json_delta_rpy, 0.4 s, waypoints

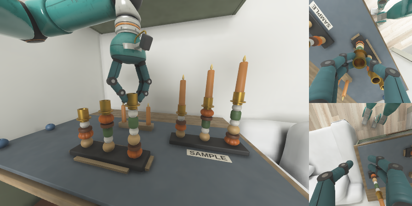R 391 -70 294, 1 -1 -100, -36 93 -1, 34, tips 0 -26 146, 12 25 147, -12 25 147. L 318 310 210, 0 0 -100, -99 10 0, 19, tips 0 18 145, 12 -20 146, -12 -17 146. Base. Head 46 11. Camera 170 67 247, 68 70 -19, 72 -70 0

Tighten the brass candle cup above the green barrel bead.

{"right": {"position": {"x": 0.0, "y": -0.1, "z": 0.2}, "thumb": {"thumb_x": 0.0, "thumb_y": 0.6, "thumb_z": -0.4}, "index": {"index_x": 0.0, "index_y": -0.1, "index_z": 0.1}, "middle": {"middle_x": 0.0, "middle_y": 0.1, "middle_z": 0.0}}, "left": {"position": {"x": 2.1, "y": -0.5, "z": 1.5}, "rotation": {"roll": 0.2, "pitch": 0.0, "yaw": -38.7}, "grip": 0.04, "thumb": {"thumb_x": 0.0, "thumb_y": -31.8, "thumb_z": -17.9}, "index": {"index_x": 0.0, "index_y": 25.8, "index_z": -11.8}, "middle": {"middle_x": 0.0, "middle_y": 22.6, "middle_z": -10.6}}}
